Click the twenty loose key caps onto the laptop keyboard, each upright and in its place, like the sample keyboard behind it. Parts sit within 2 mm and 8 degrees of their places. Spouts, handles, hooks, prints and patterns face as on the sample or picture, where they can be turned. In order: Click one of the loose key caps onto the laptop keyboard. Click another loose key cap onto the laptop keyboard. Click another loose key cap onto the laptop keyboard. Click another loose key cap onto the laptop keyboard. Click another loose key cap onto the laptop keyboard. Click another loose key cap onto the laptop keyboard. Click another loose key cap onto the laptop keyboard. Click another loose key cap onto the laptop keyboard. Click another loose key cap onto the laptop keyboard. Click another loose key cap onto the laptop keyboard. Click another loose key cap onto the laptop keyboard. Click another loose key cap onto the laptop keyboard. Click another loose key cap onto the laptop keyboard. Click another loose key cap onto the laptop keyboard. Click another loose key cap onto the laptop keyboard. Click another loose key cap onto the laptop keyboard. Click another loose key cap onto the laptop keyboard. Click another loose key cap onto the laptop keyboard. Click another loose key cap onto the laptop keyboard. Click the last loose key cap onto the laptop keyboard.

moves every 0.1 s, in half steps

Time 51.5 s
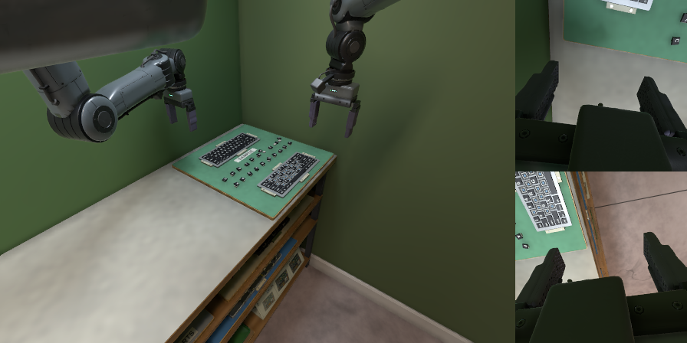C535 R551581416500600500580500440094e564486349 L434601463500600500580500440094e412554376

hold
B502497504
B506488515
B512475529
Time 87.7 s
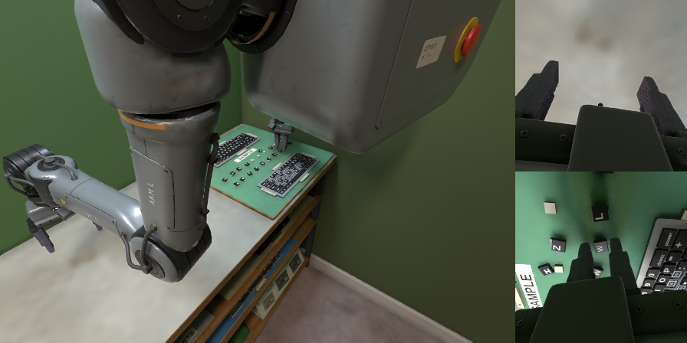C535 R526643494500600500593500463022e564578413 L387628360500600500576500565094e467580318

R500514500
R500506500
R500502500
R500500500500500500486
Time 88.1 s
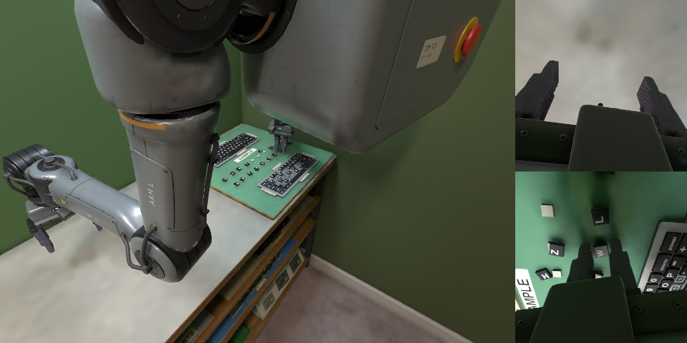C535 R526645494500600500593500463022e563578413 L387628360500600500576500565094e467580318

hold
R500500500
hold
hold
hold
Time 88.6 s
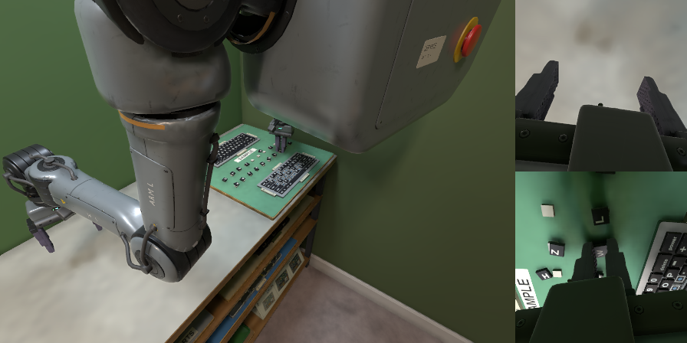C535 R526645494500600500593500463015e563578413 L387628360500600500576500565094e467580318

R500488500
R499476494500502500500
R496478473500506500500
R491486451500510500500
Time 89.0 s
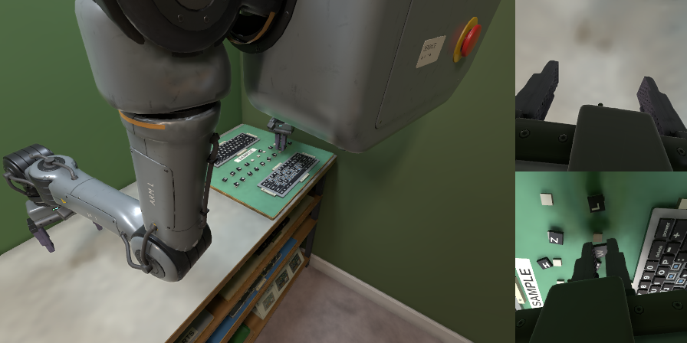C535 R525641490500600500592500460015e565579411 L387628360500600500576500565094e467580318

R487492424500512500500
R485492407500510500500
R484494399500510500500
R484498399498512501500
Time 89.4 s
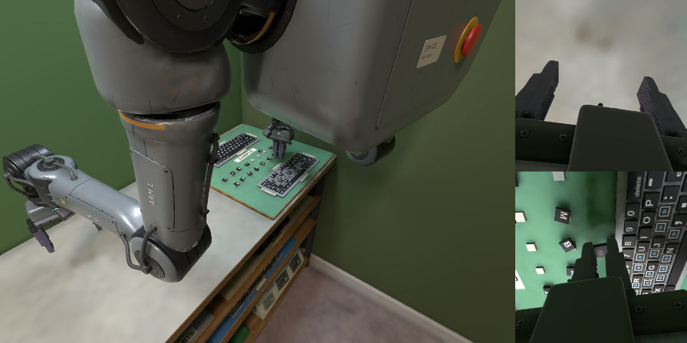C535 R522639470500600501588500453015e572581398 L387628360500600500576500565094e467580318

R482500400498512501500
R483502402499510498500
R486504413499510498500
R488506426498510501500
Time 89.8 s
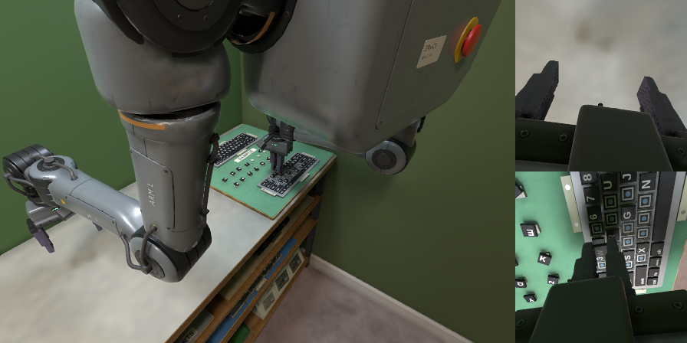C535 R519640450500600500584500446015e582581389 L387628360500600500576500565094e467580318

R490506444498510501500
R493508463500510500500
R497506484
hold
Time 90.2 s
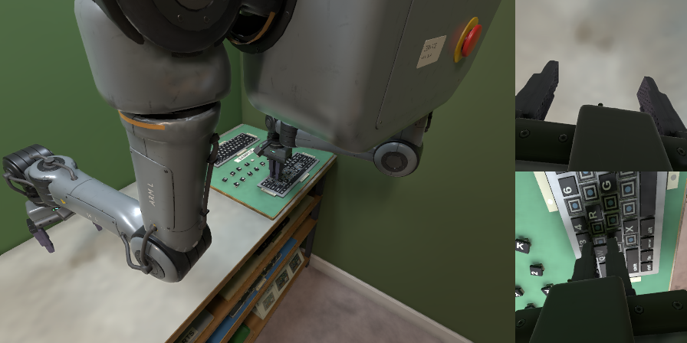C535 R517641443500600500581500441015e585581386 L387628360500600500576500565094e467580318

hold
hold
hold
R501508502500502500500
R500518500
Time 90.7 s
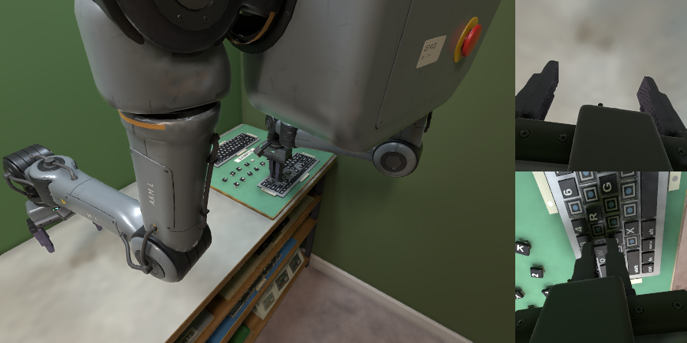C535 R517642443500600500580500440015e585581386 L387628360500600500576500565094e467580318

R500518500
R499512498500500500510
R500504500500500500507
hold
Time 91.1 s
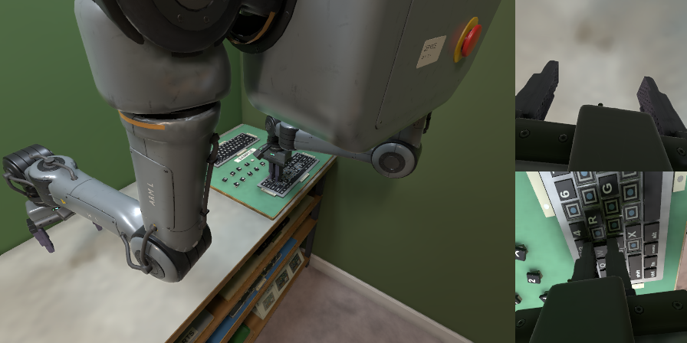C535 R517645443500600500580500440015e584581385 L387628360500600500576500565094e467580318

hold
hold
hold
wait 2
R498496501
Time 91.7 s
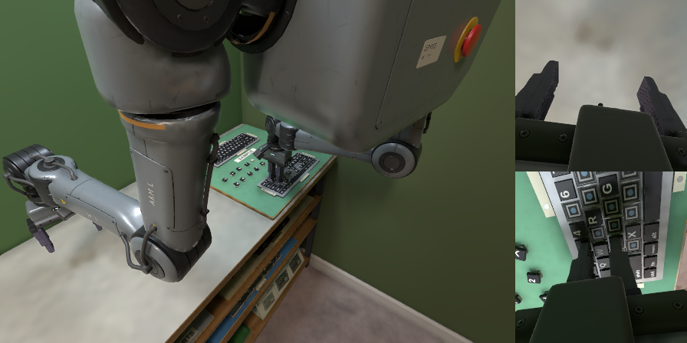C535 R517644443500600500580500440022e584581385 L387628360500600500576500565094e467580318

R494492505
R487494511
R484500512
R487510509
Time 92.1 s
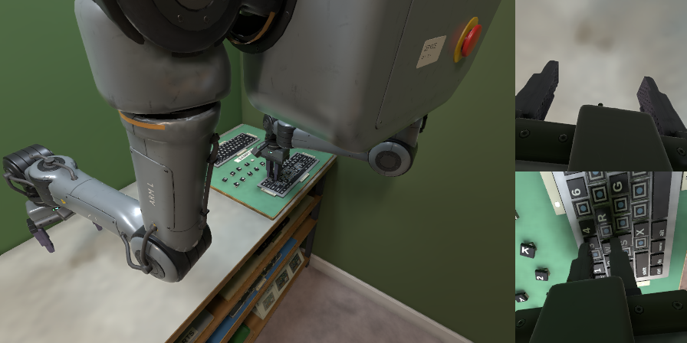C535 R515644445500600500580500440022e582581387 L387628360500600500576500565094e467580318

R495516503
R500516500
R500520500
hold
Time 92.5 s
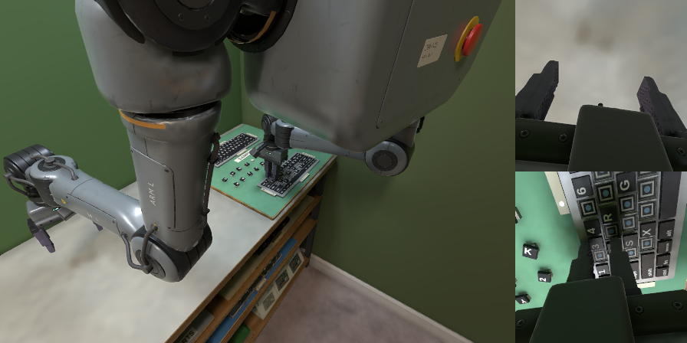C535 R514645445500600500580500440022e581581387 L388628360500600500576500565094e467580318

hold
hold
R500500500500498500500
R495482498
R475472499501494502500
